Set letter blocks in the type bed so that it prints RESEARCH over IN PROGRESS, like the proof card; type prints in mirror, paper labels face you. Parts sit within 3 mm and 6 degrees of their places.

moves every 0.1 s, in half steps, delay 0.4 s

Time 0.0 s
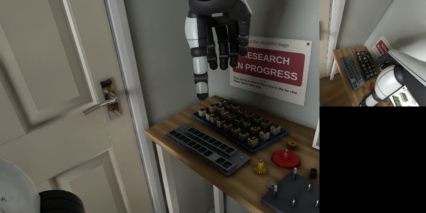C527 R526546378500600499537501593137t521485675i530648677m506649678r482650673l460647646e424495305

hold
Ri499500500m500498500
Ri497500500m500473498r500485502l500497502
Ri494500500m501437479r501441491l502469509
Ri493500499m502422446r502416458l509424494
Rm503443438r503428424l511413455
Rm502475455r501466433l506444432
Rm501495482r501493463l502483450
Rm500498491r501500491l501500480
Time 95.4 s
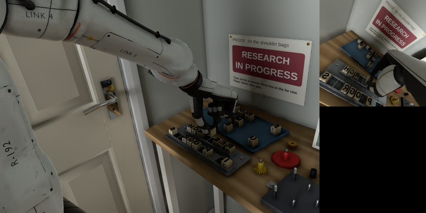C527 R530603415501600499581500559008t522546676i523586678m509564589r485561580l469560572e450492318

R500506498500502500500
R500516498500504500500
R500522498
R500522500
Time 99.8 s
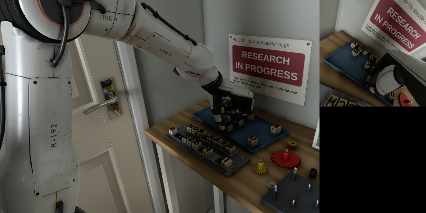C527 R547612431500600499585501552009t521545676i522587678m509562605r486557594l470556584e466497339

R500478498m500500496r500500496l500501497
R500466498m500500496r499501496l500501497
R498456498
R490458499m500500496r500501496l500501497
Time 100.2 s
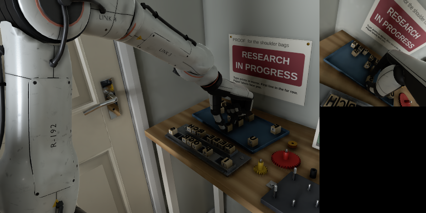C527 R546612431500600499585501552007t522546675i522586677m509562599r486557588l470557579e466497338

R476466499m500500496l500501497
R442480495500496500500
R408492493500494500500m500501497r499502498l500501498
R378498493500494502500
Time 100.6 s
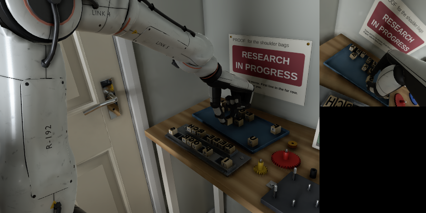C527 R546604431500600499586500552007t522546675i522586677m510562595r486558584l470558576e464496336

R364500492498492502500
R372502491498492502500t500509498m499501499r500502499
R392506492500494502500
R428512496500496504500
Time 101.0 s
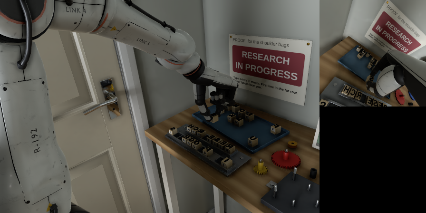C527 R531601430501600499584500554007t522547675i522586677m510563590r486559581l469559573e457493330

R464514498
R486512499
R496508498
hold
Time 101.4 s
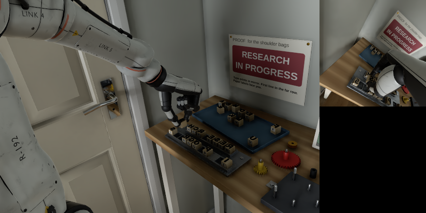C527 R506601429502600500581499558007t521547676i522586677m509564589r486561580l469560572e449492319

hold
hold
R500500500
hold
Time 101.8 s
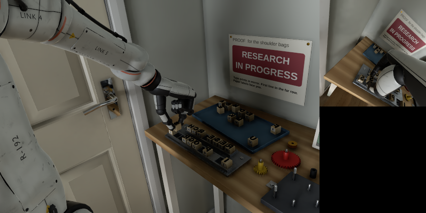C527 R503604429500600499581501558007t521547676i522586677m509564589r486561580l469560572e449492319

R500508498500502500500
R500516498500504500500
R500522500
R500522500500502500500
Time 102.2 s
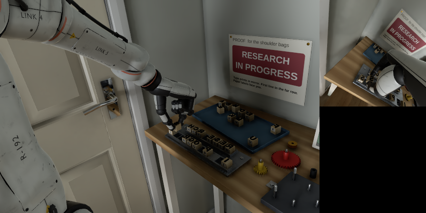C527 R503604429500600499581501558007t521547675i522586677m509564589r486561580l469560572e449492319

R500522498
R500518498
R500512498
R500508498
